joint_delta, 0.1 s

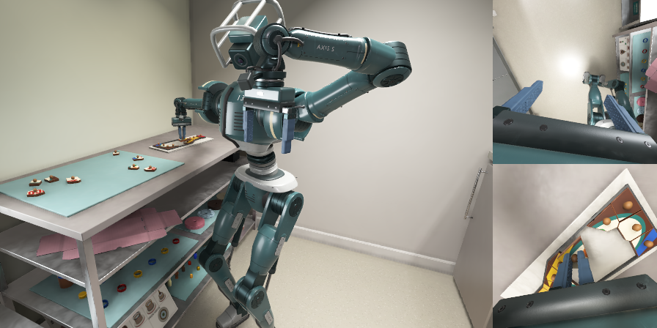R joints 102 139 -97 74 -98 88 -140, -58 -726 922, 0 0 -100, 97 -26 0, 11. L joints 9 120 11 115 126 -95 27, 318 375 1180, 0 0 -100, 0 -100 0, 110. Torso joints 415. Base. Camera 755 809 1335, -62 -71 -32, -76 65 3

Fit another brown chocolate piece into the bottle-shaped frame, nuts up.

R507501486498497488501498 L500500500500500500500500 B500500500
